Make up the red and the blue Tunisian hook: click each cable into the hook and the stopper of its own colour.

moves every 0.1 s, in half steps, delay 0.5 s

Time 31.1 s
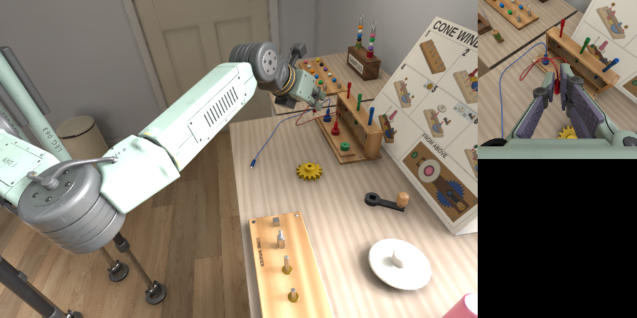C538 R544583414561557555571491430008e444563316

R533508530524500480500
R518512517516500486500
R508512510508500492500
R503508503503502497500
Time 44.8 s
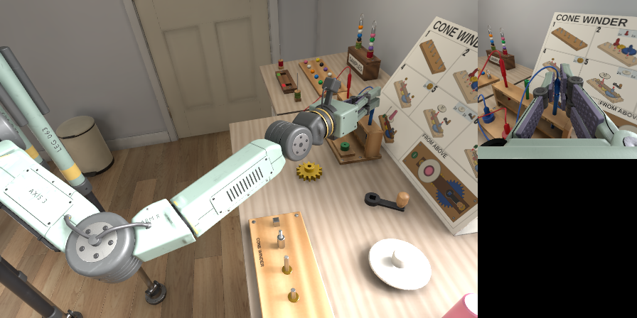C538 R567582399583504556556489418008e439589318

R505524497509500513500
R505522495516500519500
R502522499501500511500
R498522506483500495500
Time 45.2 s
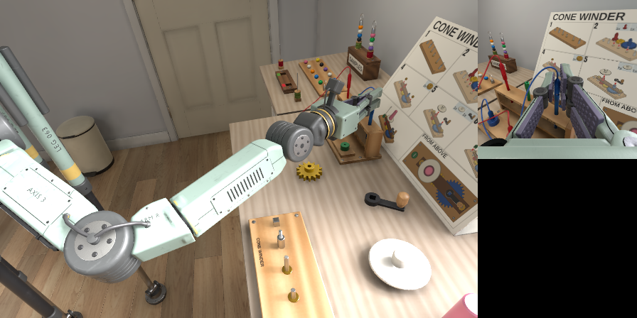C538 R567582398582504556557497418008e439587317

R497524510471500486500
R498524508472500488500
R501524502491500502500
R505518497513500514500
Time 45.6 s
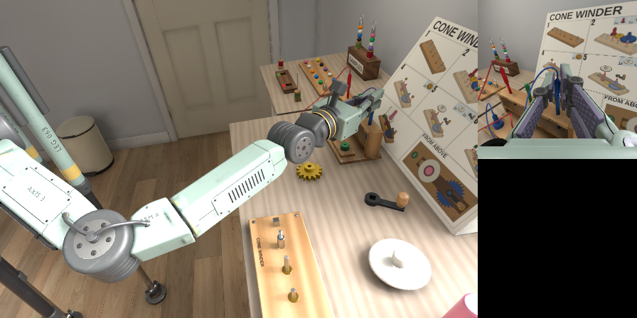C538 R568582397582504557557505418008e440586317

R506518491523500523500
R506518493521500522500
R502518499506500510500
R498518506486500496500
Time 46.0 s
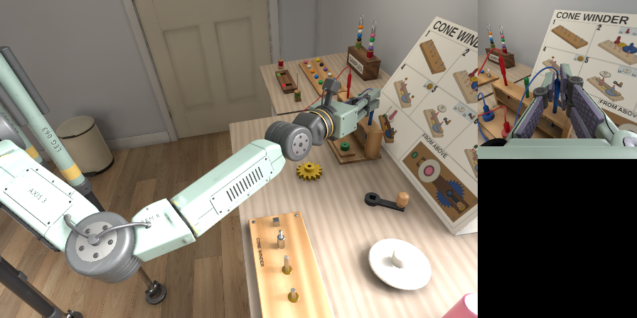C538 R567583398582505556556489418008e439588317

R498518506483500493500
hold
hold
R500508500499500502500
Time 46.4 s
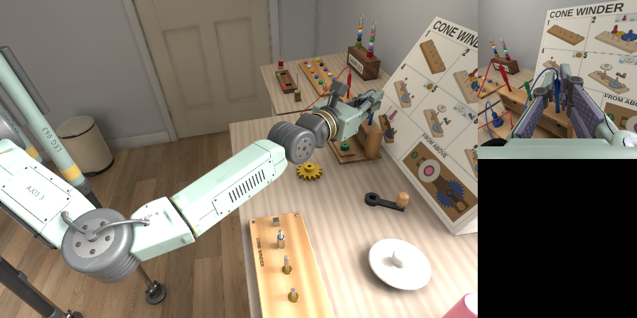C538 R568583397582505557557506418008e440586316

R500500500
R500494500
R500490500500500500500
hold
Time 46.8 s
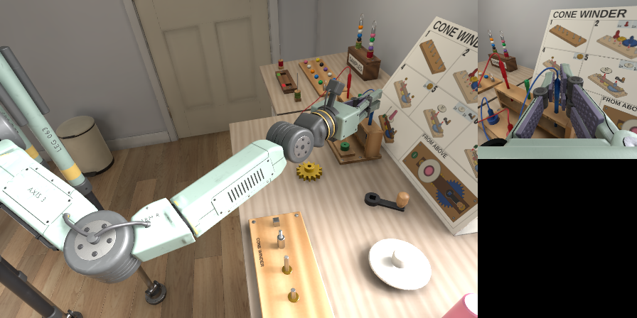C538 R567583398582505557557497418008e439587317

hold
hold
R500506500
R500510500500500500512
